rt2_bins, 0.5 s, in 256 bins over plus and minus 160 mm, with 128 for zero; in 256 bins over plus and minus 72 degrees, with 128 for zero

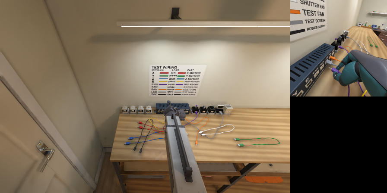R 642 -324 912, 49 -12 -86, -23 -97 0, 0, tips 17 39 122, 16 62 122, 7 33 70, -8 29 65, -17 31 57. Base. Camera 35 145 1704, 74 -23 -64, -30 -95 0

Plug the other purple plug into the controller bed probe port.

0 140 124 115 128 128 130 255 127 120 132 126 136 131 128 128 128 128 128 127 128 128 128 128 128 128
